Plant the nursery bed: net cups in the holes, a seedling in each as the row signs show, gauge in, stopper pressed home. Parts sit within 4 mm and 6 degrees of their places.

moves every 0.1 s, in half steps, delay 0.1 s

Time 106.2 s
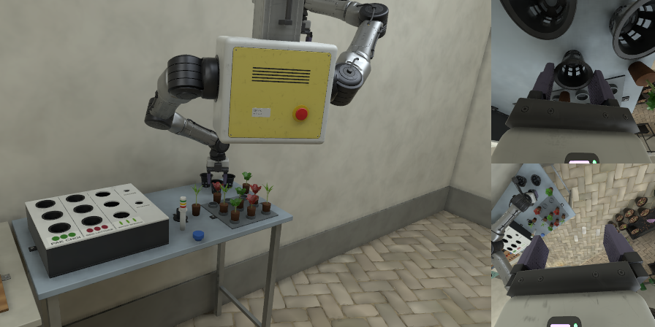C519 R553516673500600500598500520094e612485619 L478664650500600500599500511056e426579601

L500500500500500500497
hold
hold
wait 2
L491482495
L478466484
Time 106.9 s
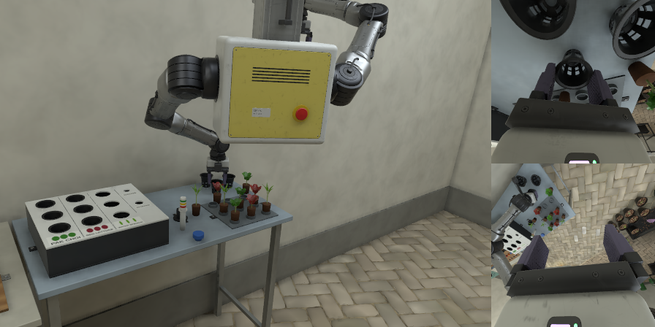C519 R553516673500600500598500520094e612485619 L478664650500600500599500511055e426579601

L451460465e431466484
L428466447
L412468437
L409470434
L409470434e408464437
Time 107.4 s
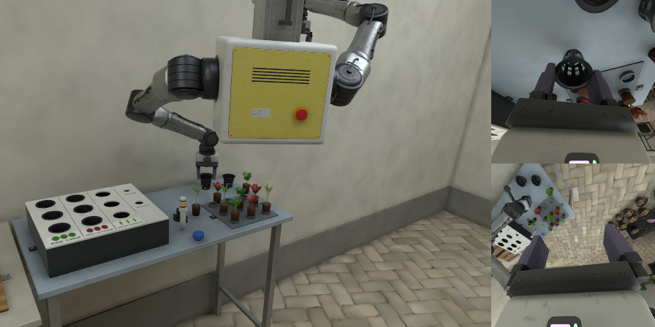C519 R553516673500600500598500520094e612486619 L465655640500600500599500512055e408571595

L409470434500500500500e415462436
L409470434e419462429
L409470434e424464422
L411468434e430464416
L411470434500500500500e436462411
